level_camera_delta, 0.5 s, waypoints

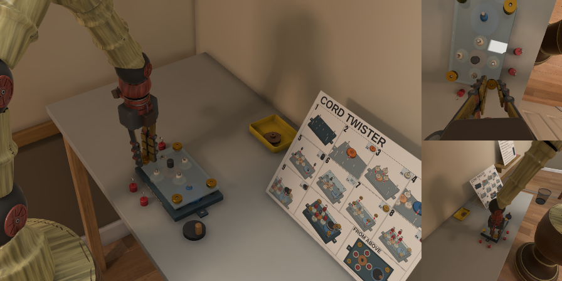R -185 969 1110, 1 100 1, -68 1 -74, 24. Base. Camera 1034, -1 64 77, 100 1 0

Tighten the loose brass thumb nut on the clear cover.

R500499500500500500515 B500500500
